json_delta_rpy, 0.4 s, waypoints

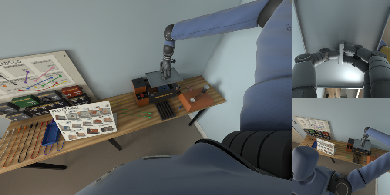R 770 -352 256, 0 0 -100, -100 -5 0, 6, tips 0 -15 157, 15 13 159, -15 13 160. Base. Head -14 52. Camera 132 -26 847, 60 -15 -79, -25 -97 0

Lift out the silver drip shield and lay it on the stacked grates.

{"arm": {"position": {"x": -150.1, "y": 9.8, "z": -67.9}, "rotation": {"roll": 0.0, "pitch": -0.1, "yaw": 0.5}, "grip": 0.00, "thumb": {"thumb_x": 0.0, "thumb_y": 17.8, "thumb_z": -11.6}, "index": {"index_x": 0.0, "index_y": -15.7, "index_z": -8.8}, "middle": {"middle_x": 0.0, "middle_y": -15.6, "middle_z": -8.7}}, "base": {"forward": 0.0, "left": -0.1, "turn_left": 0.0}}
